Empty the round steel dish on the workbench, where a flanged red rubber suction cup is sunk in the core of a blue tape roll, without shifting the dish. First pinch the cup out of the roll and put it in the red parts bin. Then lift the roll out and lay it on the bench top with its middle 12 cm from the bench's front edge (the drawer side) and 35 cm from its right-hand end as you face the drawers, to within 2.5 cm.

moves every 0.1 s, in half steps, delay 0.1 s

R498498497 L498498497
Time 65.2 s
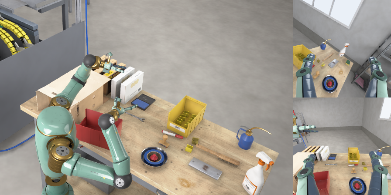C537 R499749558544507589590499456083t500451596i500549597e499798490 L493747619598510486491463408083t500550596i500451597e431794654

R498494497 L498494497
R498484497e498488501 L498484497e496484501
R496470498e497474500 L496468498e488466501
R495456497e497460500 L495454497e490454500
R498446497e498452501 L498446497e502450499
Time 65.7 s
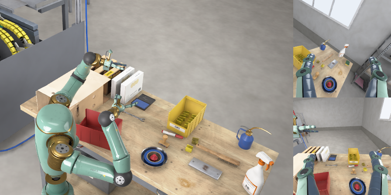C537 R499744558544507589590499456083t500450596i500549597e499794490 L493742619598510486491463408083t500550596i500451597e430790655

R498444497e500450503 L499444498e506450498
R499456498e498460501 L498456497e502458499
R498462497e497466500 L498462497e499464498
R498458497e497464500 L498458497e499460498
R498454497e497458500 L498452497e500454500
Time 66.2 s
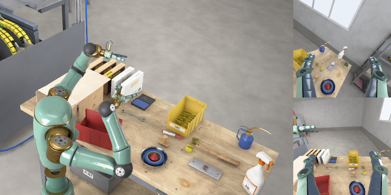C537 R499731558544507589590499456083t500450596i500549597e499781490 L493729619598510486491463408083t500550596i500451597e430778654

R498454497e497458500 L498452497e500454500
R498456497e497460500 L498454497e497456500
R498460497e497464500 L498460497e493458501
R498470497e496474498 L499472498e487466503
R499484498e499488498 L499484498e490482500
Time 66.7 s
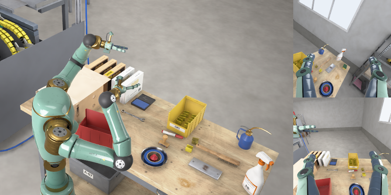C537 R499720558544507589590499456083t500450596i500549597e498769490 L493717619598510486491463408083t500550596i500451597e428763655

L498494497
L498498497
hold
hold
L502506493t500499500i500502500
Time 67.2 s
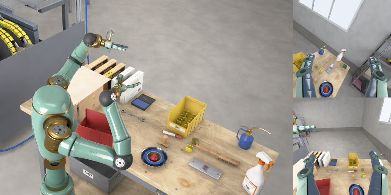C537 R499719558544507589590499456083t500450596i500549597e498768490 L493717619598510486491463408083t500550596i500451597e427763655

L508518488501502502500t500489500i500512500
L519540482502502503500t500488500i500512500
L528560478504502505500t500489500i500511500
L533578477507504509500t500493500i500511500
L533588477510506513500t500494500i500511500
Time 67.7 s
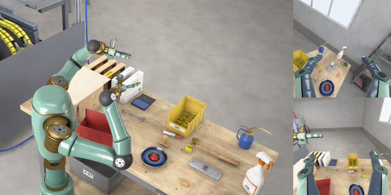C537 R499719558544507589590499456083t500450596i500549597e498768490 L498728616598514485490465407061t500537597i500464597e427766655

L531594478510506513500t500495500i500504500
L530594476510506513500t500495500i500504500
L528594478511506514500t500496500i500501500
L528596478511506514500t500496500i500515498
L528596478511508514500t500499500i500502500
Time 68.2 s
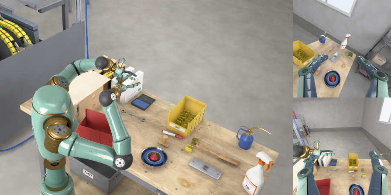C537 R499719558544507589590499456083t500450596i500549597e498768490 L507754610594528481489473404045t500529597i500473597e426774654

L529594479511508514500t500498500i500499500
L529594479511506514500
L528594478511506514500
L528594478511506514500
L529596479511508514500
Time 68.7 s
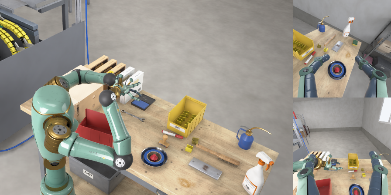C537 R499719558544507589590499456083t500450596i500549597e498768490 L516780605588542479486481403041t500526597i500475597e430785650

L529596479511508514500
L529596479511506514500
L529594479511506514500
L529594479511506514500
L528594478513506513500
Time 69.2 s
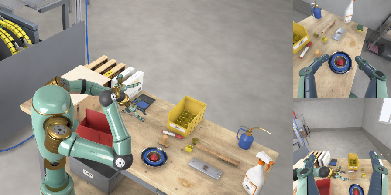C537 R499719558544507589590499456083t500450596i500549597e498768490 L524807600580556478481489402041t500526597i500474597e437795643

L528594478511506511500
L529594479510506513500
L529594479510506513500
L529594479509506511500
L528594480509506511500
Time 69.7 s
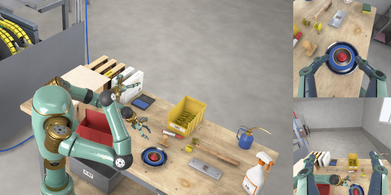C537 R499719558544507589590499456083t500450596i500549597e498768490 L533834594572567480476496403041t500526597i500474597e444803632

L525586483507504509500
L520572484506504508500
L514550489505502506500
L508530494
L502514496
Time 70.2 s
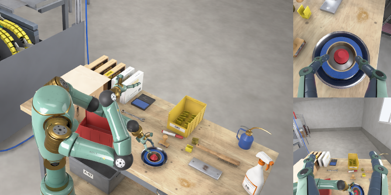C537 R499719558544507589590499456083t500450596i500549597e498768490 L539853590566573482473500404041t500526597i500474597e453807621

L499502498500502500500
L497498500
hold
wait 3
L494496499
hold
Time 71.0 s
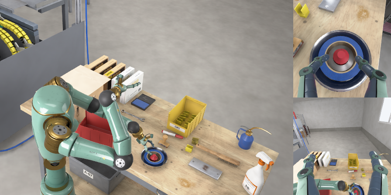C537 R499719558544507589590499456083t500450596i500549597e498768490 L539855590566573481472500404041t500526597i500474597e454807619

hold
hold
L502508499
L506520498
L510534497500498500500
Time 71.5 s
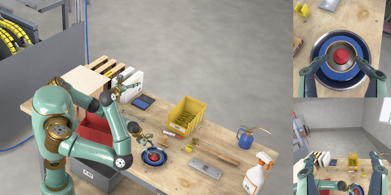C537 R499719558544507589590499456083t500450596i500549597e498768490 L539855590566573481472500404041t500526597i500474597e454807619

L513542497
L510540497
L506532498
L502524499
L499518498
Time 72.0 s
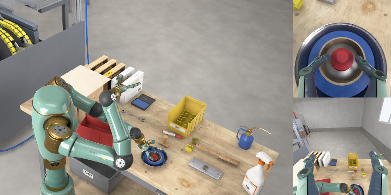C537 R499719558544507589590499456083t500450596i500549597e498768490 L543866589566573482473500404041t500526597i500474597e458808611

L499510498
L497502500
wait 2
Li500505500
hold
Lt500497499i500504499
Lt500489498i500513497
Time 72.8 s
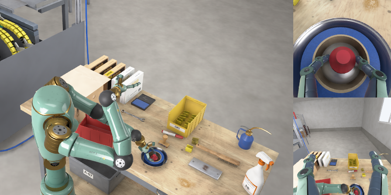C537 R499719558544507589590499456083t500450596i500549597e498768490 L543868589566573482473500404039t500527597i500477597e460808608

Lt500482496i500521493
Lt500487497i500517495
L496492498t500492499i500511498
L496480498
L491460502500498500500
L483440508500496503500
L464434519500494503500
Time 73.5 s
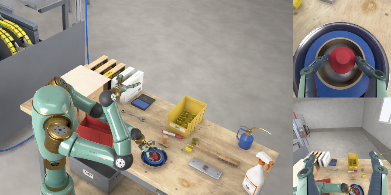C537 R499719557544507589590499456083t500450596i500549597e498768490 L543865589566573482474500404037t500525597i500477597e458808612

L438442534501492502500
L419450543501492502500
L412454544500492503500
L412456544500492503500t500490498i500514497
L414456545500490503500t500492499i500511498
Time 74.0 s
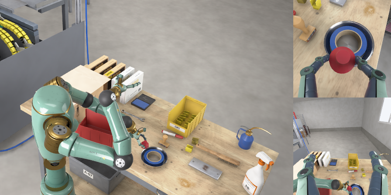C537 R499719558544507589590499456083t500450596i500549597e498768490 L527850599565575487481500402037t500525597i500477597e442806631

L414458545501490504500
L412458544501492504500
L412458544500492503500t500492498
L412460547500490503500
L410466548501490504500
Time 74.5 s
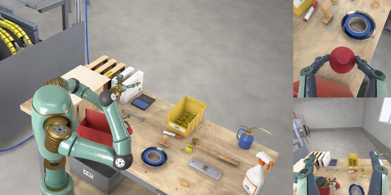C537 R499719558544507589590499456083t500450596i500549597e498768490 L503839612563577493489500401037t500525597i500477597e422795646

L408472548501490504500
L408480548500490503500
L409490549500492503500
L423496538500494503500
L447500524e483444501
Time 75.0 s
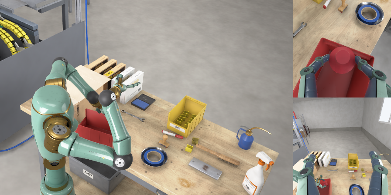C537 R499719558544507589590499456083t500450596i500549597e498768490 L479833626561579499498500400037t500524596i500477597e406768655

L467500516501498502500e478484497
L473500514501498502500e472500497
Re499502498 L473504511501498502500e468506492
L473504511500498500500e469506494
Re500504500 L475504510500498500500e471502492
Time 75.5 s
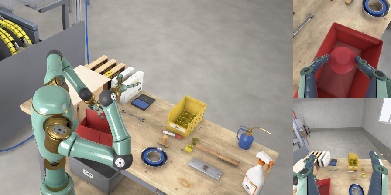C537 R499719558544507589590499456083t500450596i500549597e498768490 L469833632560580501501500400037t500524596i500477597e397760654

L473504511e474502493
L482502506500498500500e482502496
hold
hold
hold
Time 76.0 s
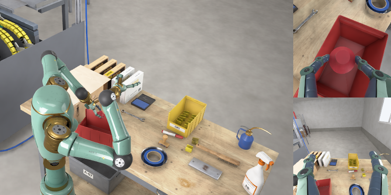C537 R499719558544507589590499456083t500450596i500549597e498768490 L464834634560580501503500400037t500524596i500477597e393760652

L498498497
hold
hold
L496498495
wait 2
L500510497501500504500
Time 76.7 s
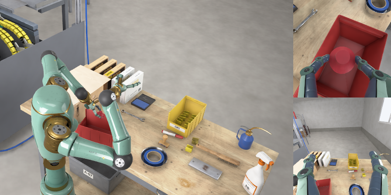C537 R499719558544507589590499456083t500450596i500549597e498768490 L464834633560580501502500400037t500524596i500477597e393760652

L500524497501500507500
L499540496500500516500
L499556496500500523500
L500570497500500523500
L500578497501500520500
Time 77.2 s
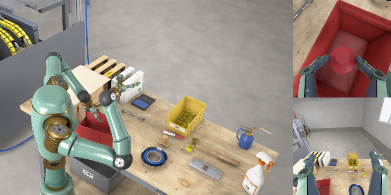C537 R499719558544507589590499456083t500450596i500549597e498768490 L464843633551586501502500400037t500524596i500477597e400764654

L499564498500500513500
L498546497
L498538497e515530496
L498538497e502538493
L498538497e495542491
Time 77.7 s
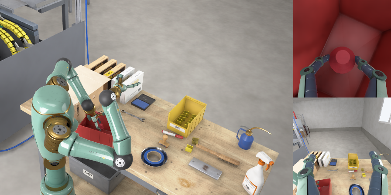C537 R499719558544507589590499456083t500450596i500549597e498768490 L465859633542591501502500400037t500524596i500477597e411773655

L498538497e494542489
L498532497e494536489
L499522498e495526491
L499512498
hold
